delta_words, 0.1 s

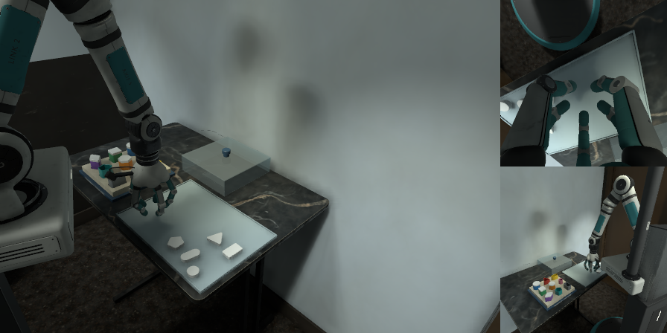R -252 617 792, -1 100 0, 55 0 83, 48, tips 0 -32 147, 30 -10 146, 19 26 146, -18 26 146, -30 -10 146. Base. Camera 1455, 2 51 86, 100 -4 0

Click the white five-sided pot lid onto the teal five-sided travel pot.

R right 37 down 5 near 36 ccw 3 tipright 1 close 1t500500500i500500500m500500500r500500500l500500500 B500500500
